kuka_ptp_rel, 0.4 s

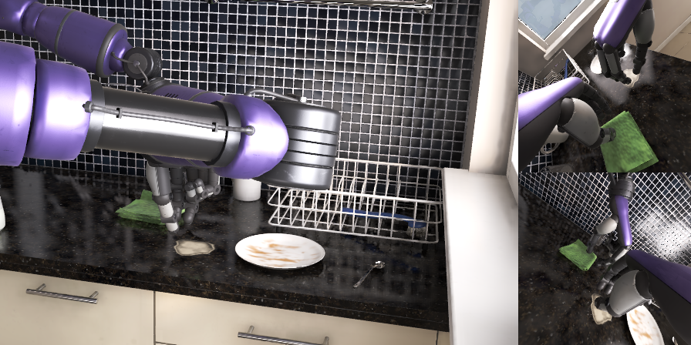R joints 82 9 -97 105 -147 63 -109, 650 213 66, 14 11 -98, 76 63 18, 23, tips 26 57 218, 41 106 219, 11 106 219, -17 70 115, -37 68 104. L joints 103 58 -116 103 -80 44 164, 723 382 64, -8 11 -99, -57 81 14, 42, tips 26 -48 218, 42 -116 220, 11 -116 219, -17 -70 115, -37 -68 104. Torso joints 509. Camera -12 -1170 614, 52 81 -27, 85 -53 4

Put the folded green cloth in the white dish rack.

L: PTP_REL {A1 -1.81, A2 -0.86, A3 -0.41, A4 -0.91, A5 -1.09, A6 -1.16, A7 0.19}
L: GRIP(42.0)
